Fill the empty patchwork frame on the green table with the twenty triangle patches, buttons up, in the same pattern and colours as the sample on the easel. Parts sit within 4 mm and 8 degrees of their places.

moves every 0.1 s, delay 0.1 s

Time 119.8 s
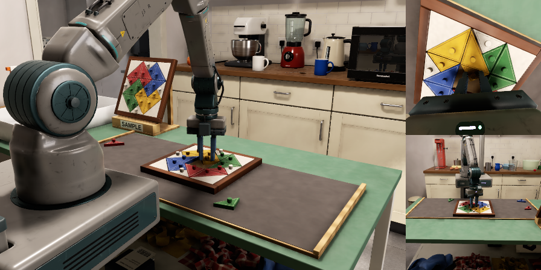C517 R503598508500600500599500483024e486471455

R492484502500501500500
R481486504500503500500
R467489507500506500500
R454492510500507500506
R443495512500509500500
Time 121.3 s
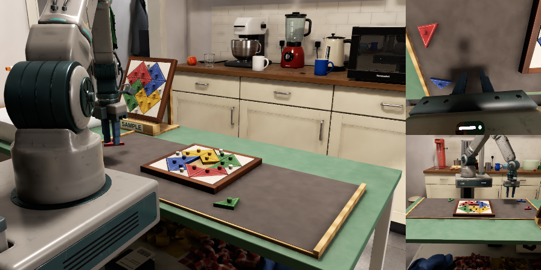C517 R424590522500600500583499444030e437465466

R448507511501508500500
R461507509501506501500
R473506506500504501500
R485503503500502500500
R493501501
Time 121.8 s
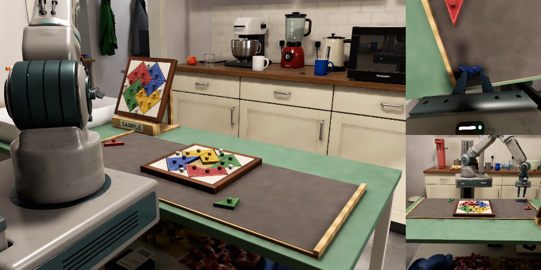C517 R399594526500600499575500433030e421471469

hold
hold
hold
hold
R501506500
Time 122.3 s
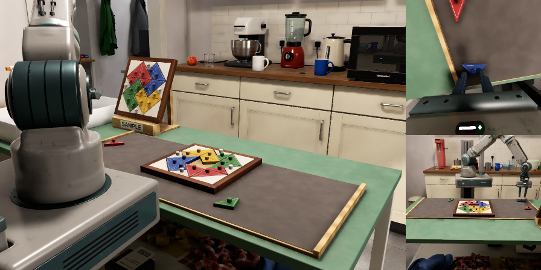C517 R397594526500600500574500433030e419472469

R502511500
R502514500
R501512500
R501508500
R500504500501500500470
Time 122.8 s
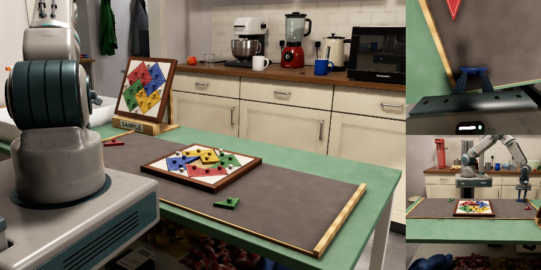C517 R398600526500600500574499433030e419475471

hold
hold
hold
R501499500
R501493500
R501486500
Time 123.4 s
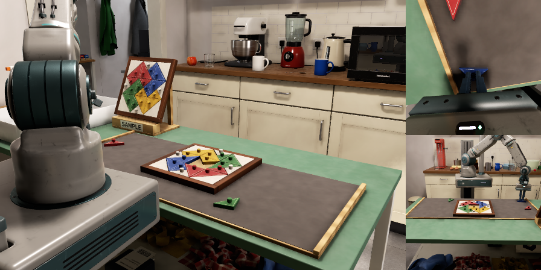C517 R398600526500600500574500433010e419475472

R507480498499496500500
R516478496499491500500
R529480493500485501500
R541485489500479500500
R552491487499473500500
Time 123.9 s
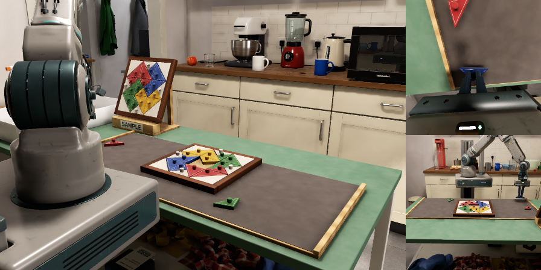C517 R405591525500600500582500443010e425468468

R558495486499469500500
R560498485500467500500
R560499484500467500500
R560500485499467500500
R560501485499468500500
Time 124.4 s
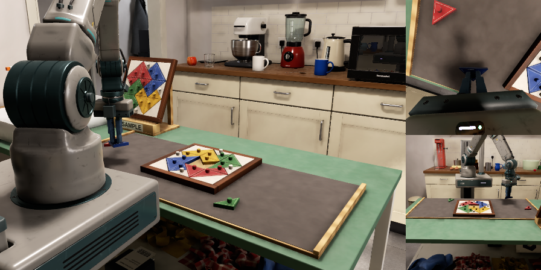C517 R435588519500600501600500495010e448462463

R560501484499468500500
R560500484500467500500e547502481
R560500485500467500500e547504479
R559500485500468500500
R556501486500470500500
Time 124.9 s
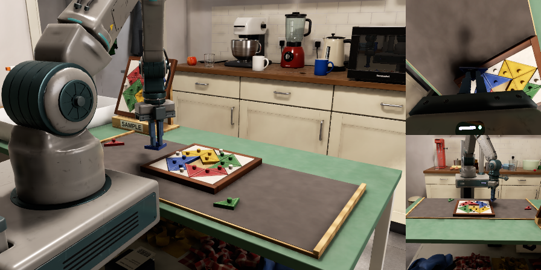C517 R468588512500600500585500553010e473462455

R551502487500472500500
R541505490500477500500
R531507492500483499500
R519507495500489499500
R511507498500494500500
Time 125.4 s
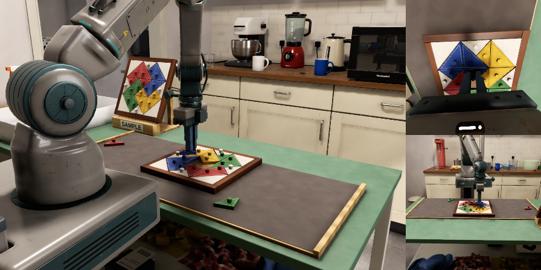C517 R492590507500600500552500585010e491467447

R504505499
R501503499
hold
R500501500
hold
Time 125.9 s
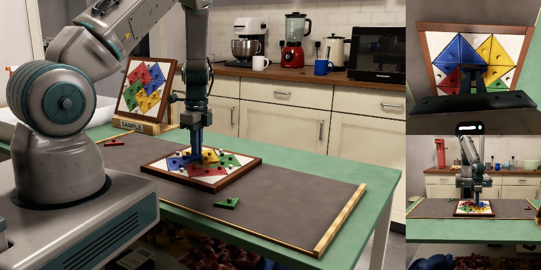C517 R495592506500600500548500588010e493468447

hold
R499503500
R499506500
R499509500
R500510501
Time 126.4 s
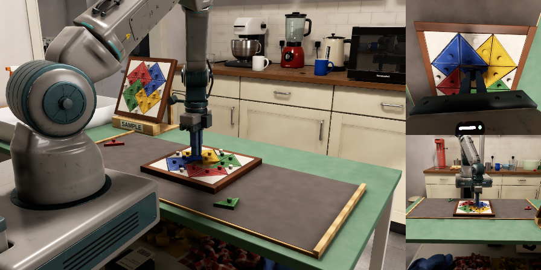C517 R495594506500600500548500588010e493469447

R500509502
R500506502
R501503501
R501502501500500500515
R501501500500500500513
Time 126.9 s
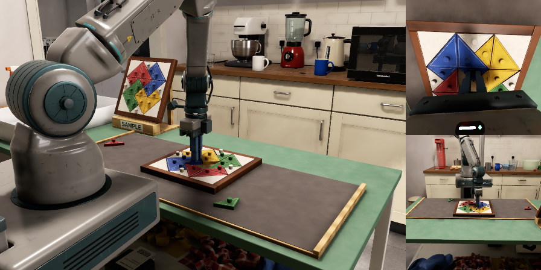C517 R495598507500600500548500588010e494472450

R500500500
hold
R500499500
R500493500
R500486499
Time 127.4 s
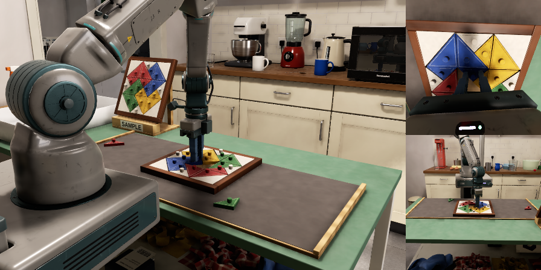C517 R495598507500600500548500588023e494472450

R502484493500501500500
R504486484500503500500
R508489472500507500500
R511492460500509500507
R514495450500511500500
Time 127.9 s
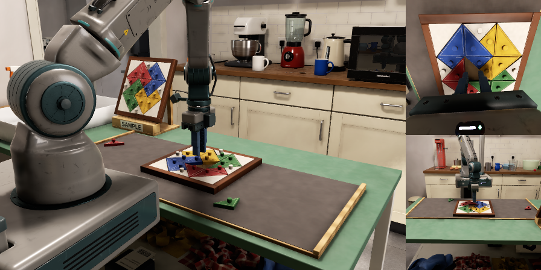C517 R498590499500600500554500584023e493465443

R515497444500513500500
R516499442500513500500
R516500441500513500500
R516502441499513500500
R516503442499513501500
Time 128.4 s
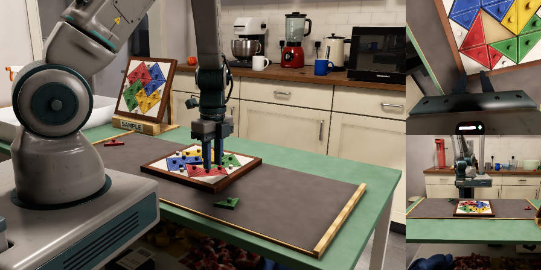C517 R508590469500600501572499570030e493456427

R514506448500512501500
R513508455500511500500
R509508466499508500500
R506506476499505500500
R504504486500503500500
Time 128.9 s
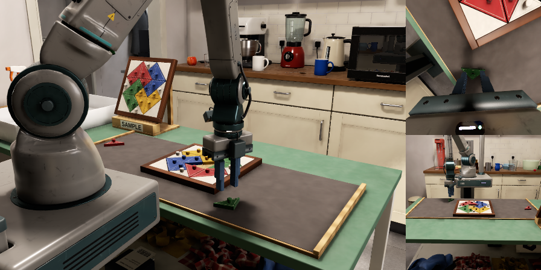C517 R515593445500600500584500555030e496454415

hold
R500500499
hold
hold
hold
R501506500
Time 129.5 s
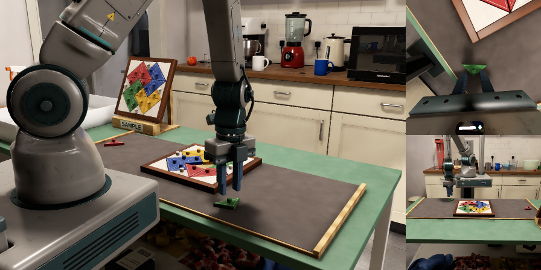C517 R516594443500600500585500553030e497454414

R501512501
R501514501
R500512501
R500508500
R500504500500500499470
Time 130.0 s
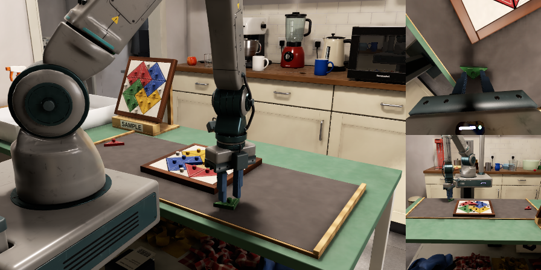C517 R516599443500600500585500553030e500457417

hold
R500500500
hold
R500499500
R500493500
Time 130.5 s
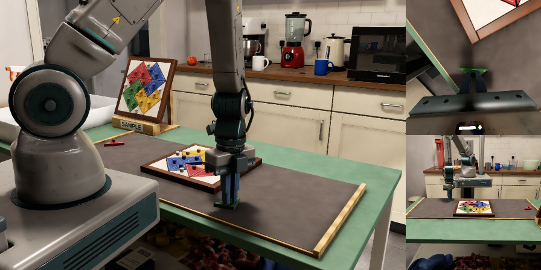C517 R516600443500600500585500553010e500458419

R500487500500501500500
R499481504500506500500
R498478510500513501500
R497480518500522500500
R496485524500531500500
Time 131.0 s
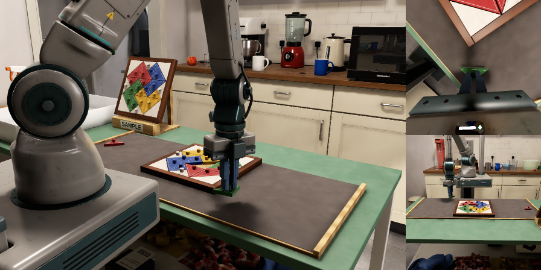C517 R516591446500600500591500541010e495453415

R495491531500539500500
R494495535500544500500
R494498536500546500500
R494500536500547500500
R494500536500547500500e488505529
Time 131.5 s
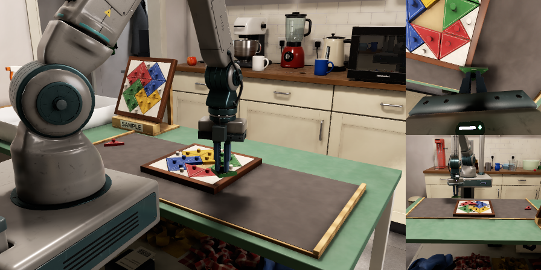C517 R512588463500600500594500466010e487452427

R494500536501547499500
R494500536501547499500
R493500536500547500500
R494500536500547500500
R494500535501546500500
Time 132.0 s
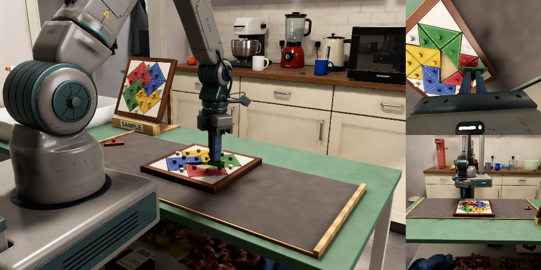C517 R508588482500600499535500406010e478455443

R494501534501544500500
R495501531500540500500
R496504525500532500500
R497506518501524499500
R498508511501516499500
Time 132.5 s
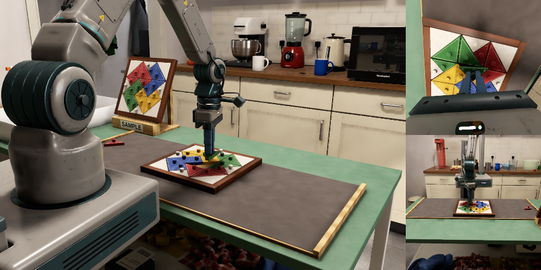C517 R504589498500600500465500406010e468461456

R499508506500509500500
R500505502
R500502500
R500501500
hold
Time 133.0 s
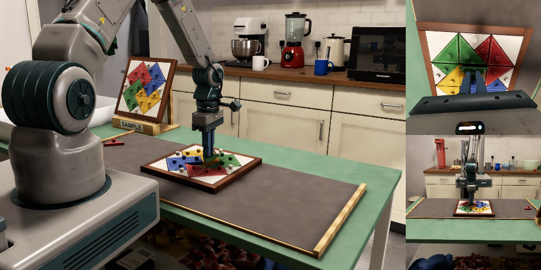C517 R504592500500600500454500411010e467464460

hold
hold
R500505499
R500510498
R500512499
R500511500
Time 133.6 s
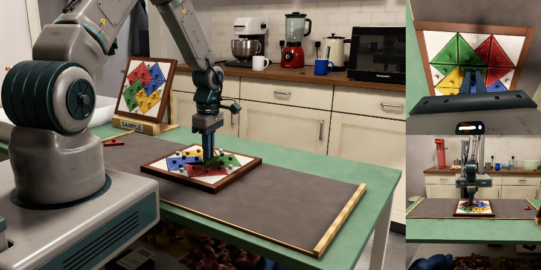C517 R504594500500600500454500411010e467465461

R501508501
R502506501
R502503501
R501502500500500500514
hold
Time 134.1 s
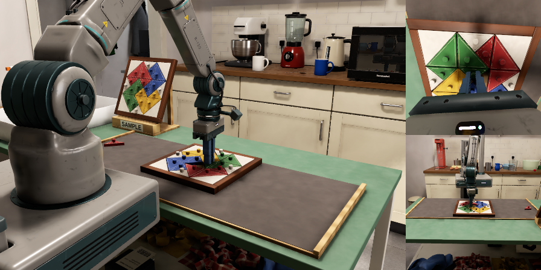C517 R504598500500600500454500411010e469468463

hold
R500500500
R500499500
R500493500
R499486501
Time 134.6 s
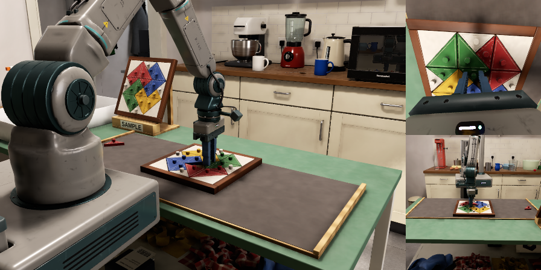C517 R505599500500600500454500411024e469468463

R493484505500498500500
R485486511500496500500
R474489519500494500500
R464492527500492500506
R455495534500489500500
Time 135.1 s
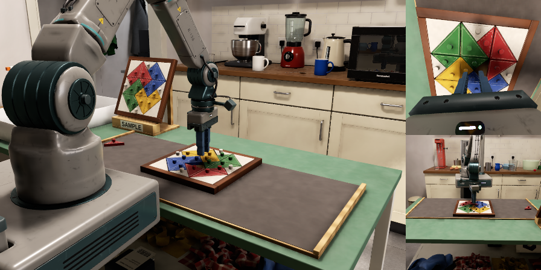C517 R498592505500600500459500409024e463464462

R449498538500487500500
R446499540500487500500
R446500540500487500500
R447500540500487500500
R447500540500487500500
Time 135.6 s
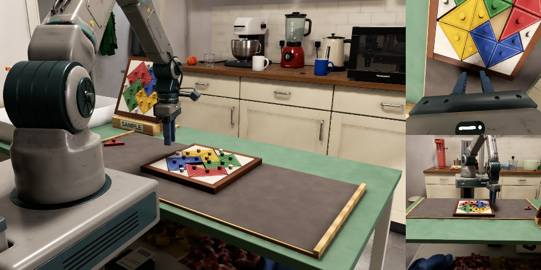C517 R471590524500600500480500402030e448467468

R446500540500487500500
R446500540500487500500
R446502540501487500500
R448503540501487500500
R452505536500488500500
